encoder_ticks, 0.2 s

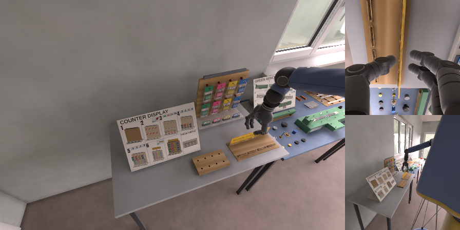R joints 98 66 -118 101 -66 -3 110, 694 -538 890, 5 1 -100, 97 25 5, 25, tips 0 -24 176, 15 23 178, -15 23 178. Torso joints 784. Base. Camera 137 -15 1603, 71 -5 -70, -8 -100 -1
3157,2801,709,3203,1293,2019,3300,25,0,-24,176,15,23,178,-15,23,178,784,0,0,2048

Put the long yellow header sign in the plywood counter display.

3143,2798,709,3198,1306,2013,3297,17,0,-21,176,15,20,178,-15,19,178,784,0,0,2048
